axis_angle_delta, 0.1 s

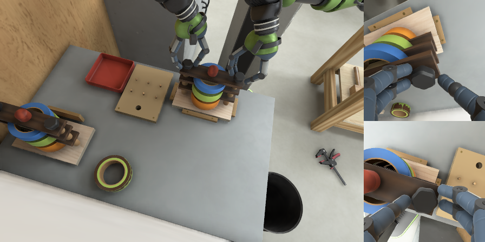R 427 -68 1010, 23 17 -96, 68 -73 4, 37, tips 0 -27 145, 12 27 146, -12 27 147. L 367 94 1013, 28 -6 -96, 12 99 -3, 35, tips 0 27 145, 12 -25 146, -12 -26 146. Base. Camera 820 149 1521, -38 -20 -91, -58 82 6

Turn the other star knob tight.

right position: 0.0 0.0 0.0; rotation: 0.00 0.08 1.00 4.8; gripper: 3.7; thumb: 0.0 0.0 0.0; index: 0.0 0.0 0.0; middle: 0.0 0.0 0.0
left position: 0.0 0.0 0.0; rotation: 0.08 0.13 0.99 4.4; gripper: 3.7; thumb: 0.0 0.1 0.1; index: 0.0 -0.1 0.0; middle: 0.0 -0.1 0.0
base: 0.0 0.0 0.0
